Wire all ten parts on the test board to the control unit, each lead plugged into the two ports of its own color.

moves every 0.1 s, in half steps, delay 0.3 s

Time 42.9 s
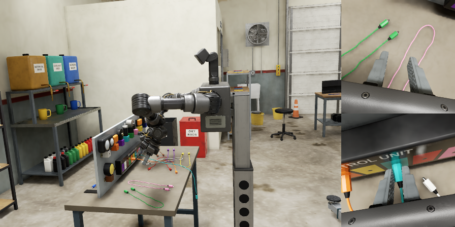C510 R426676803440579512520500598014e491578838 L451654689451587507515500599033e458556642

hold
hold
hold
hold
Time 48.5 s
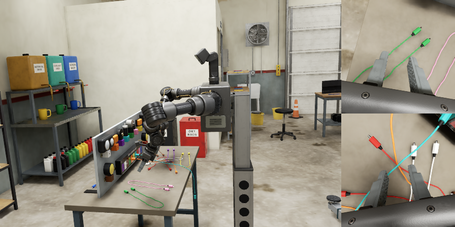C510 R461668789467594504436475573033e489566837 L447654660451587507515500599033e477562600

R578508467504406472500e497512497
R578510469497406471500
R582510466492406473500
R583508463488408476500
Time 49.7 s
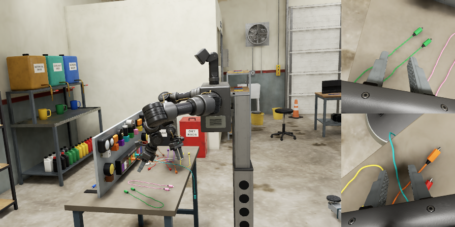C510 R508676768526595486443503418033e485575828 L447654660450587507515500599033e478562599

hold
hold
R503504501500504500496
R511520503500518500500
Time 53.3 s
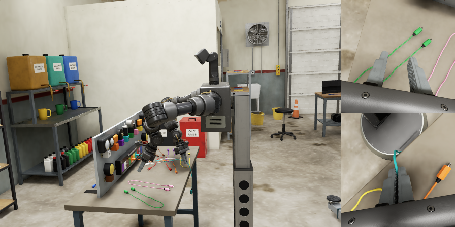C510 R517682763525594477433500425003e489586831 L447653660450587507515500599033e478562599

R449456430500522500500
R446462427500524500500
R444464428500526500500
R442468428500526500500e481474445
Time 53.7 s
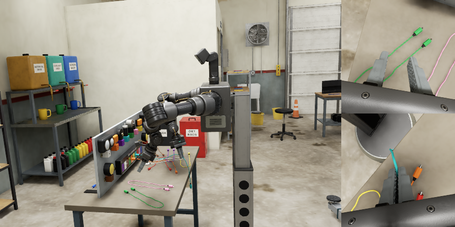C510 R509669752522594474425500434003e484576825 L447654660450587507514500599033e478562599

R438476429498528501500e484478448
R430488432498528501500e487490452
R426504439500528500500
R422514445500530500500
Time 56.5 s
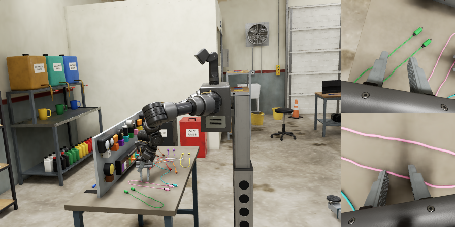C510 R447693714500594466400500502033e481593778 L447654660450587507515500599033e478562599

R513426502
R513442502
R508468500
R503488501500500500500
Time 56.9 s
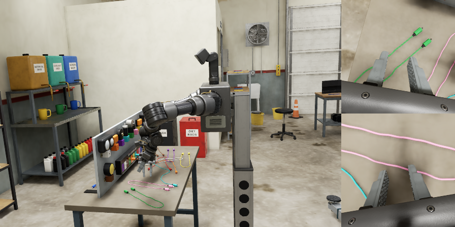C510 R452684715499594466400500502033e479589785 L447654660450587507515500599033e478562599

hold
hold
hold
R507494527502508499500 L496510508500504500500
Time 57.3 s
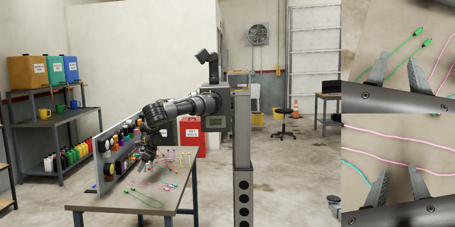C510 R453678715499594466400500502033e478584788 L447654660450587507514500599033e478562599

R513486561504518499500 L494520514500508500500
R519478599506534500500 L492528521502514499500
R523472621508548500500 L492530528502518499500
R527470632508560500500 L490530528502520499500
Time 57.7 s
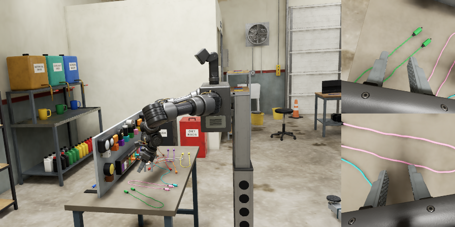C510 R454678718498594467400500505033e478583790 L446655660451587508516500599033e478563599

R525468633509568501500 L492532528503524501500
R526468635508574504500e531476604 L492534528503528503500
R523468633506578506500e532470595 L489534526503530503500
R524468635503580510500 L490534528504530505500
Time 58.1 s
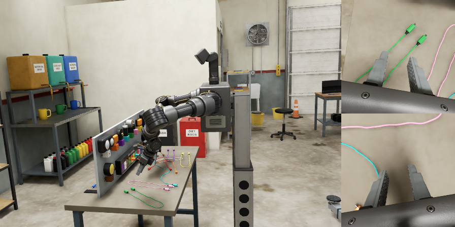C510 R457673738490596473406499533033e480580811 L444660665452587514526499597033e478568599

R524468637500582513500 L488536529504532505500
R526468636494582514500 L489536531504532507500
R524468635493578517500 L487536533504534507500e499526509
R524468635491570518500 L489540533505532509500e494526514
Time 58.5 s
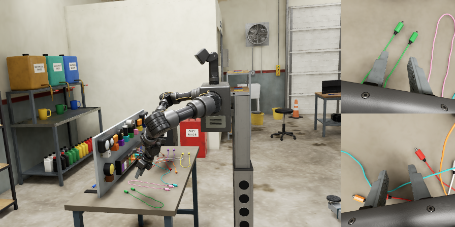C510 R462666765474596486435494576033e487575831 L442667670454586524544498590033e480574598

R526468635491564518500 L486542534505530509500e491530519
R523470621490550516500 L486540528504524507500
R521472607492540515500 L487534525504518505500
R518480583495526510500 L489526518501510504500
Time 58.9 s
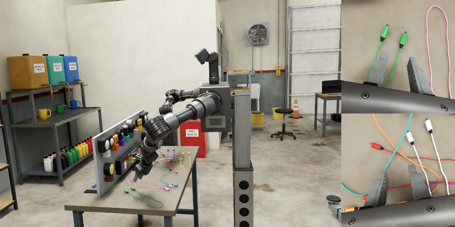C510 R467660792459591499483494598033e499572850 L440675677457583537563499577033e480580599

R514486558497514505500e560488544 L492520513501504502500
R506492532
L498506501
hold
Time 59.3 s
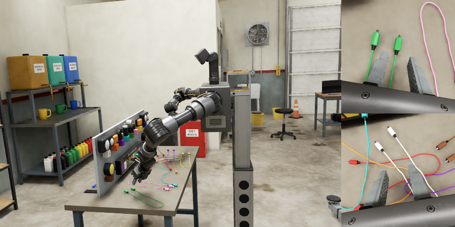C510 R472654815451587507514500599033e516570866 L437682682459580544573500568033e478586603

hold
hold
L490518509500500500494
L481538521
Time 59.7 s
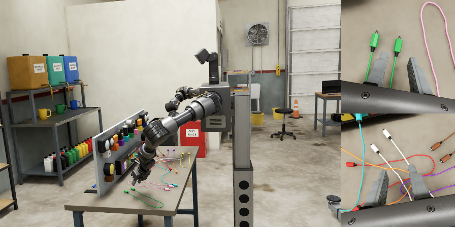C510 R473653817451587507515500599033e521568869 L436683683459580544573500568033e478587604

R500500500 L475550527
L475546527
L481538521
L488526514
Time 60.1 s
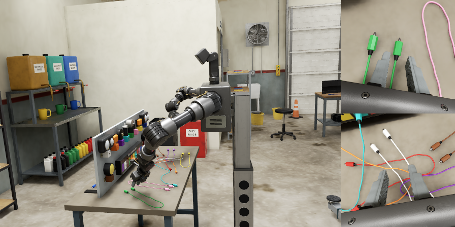C510 R473653817451587507515500599033e521568869 L434688685459580544573500568027e476589607

L494512506
L499504503500500500481
hold
hold
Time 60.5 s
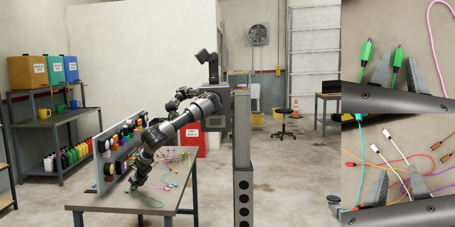C510 R473653817451587507515500599033e521568869 L430695689459580544573500568027e474595614

hold
L500494500
L499466498
L501432497
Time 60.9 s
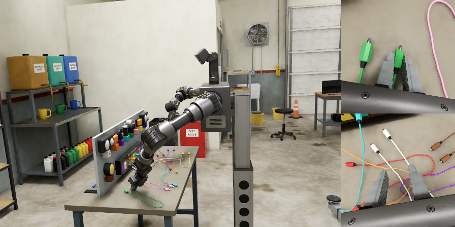C510 R473653817451587507515500599033e521568869 L430695689459580544573500568014e474595615

L504396492500498500500
L511378488500496500500e501418458
L514366483499494498500e505408456
L519360481499494498500e511404457
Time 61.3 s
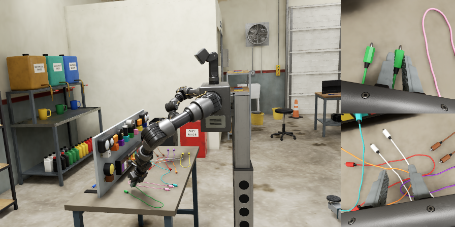C510 R472653817451587507515500599033e521568869 L431687689459580544573500568014e474592612

L521360479499494498500e518406457
L522360476499494498500e523410461
L522362476499492498500e523410467
L520362477497492499500e524406476
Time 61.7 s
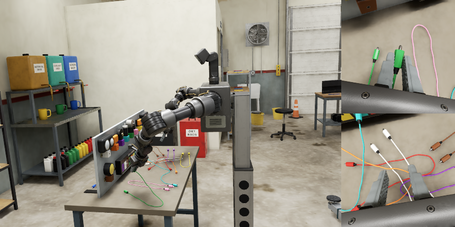C510 R473653817451587507515500599033e521568869 L434660685458580542571500571014e475575603

L519362479497492499500e524402484
L515360483497492499500
L513358488499490498500
L511358488499490496500
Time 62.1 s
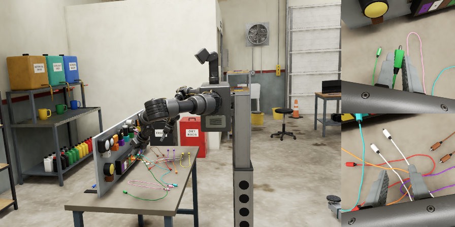C510 R473653817451587507515500599033e521568869 L438633681456581540567500574014e480557596

L511358488499490496500e533406504
L510356491497490499500e535406506
L510358491497490499500e538412509
L508356491499490498500e539420511
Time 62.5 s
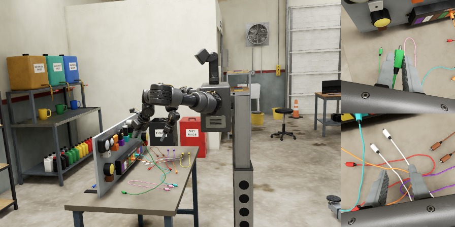C510 R473653817451587507515500599033e521568869 L441605678455581537562499578014e486539594

L508358491499488498500e540424513
L508358493500488500500e540426519
L511360494498490501500e539428523
L513374502500490500500e543424530
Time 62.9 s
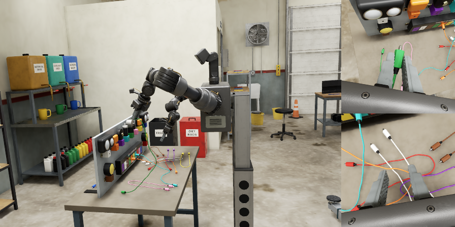C510 R473653817451587507514500599033e521568869 L442577676453582533557499582014e494522595

L512458519499490498500e520448529
L510554537500488500500e483482533
L504618547498488501500e447510538
L499634551500490500500e430520549
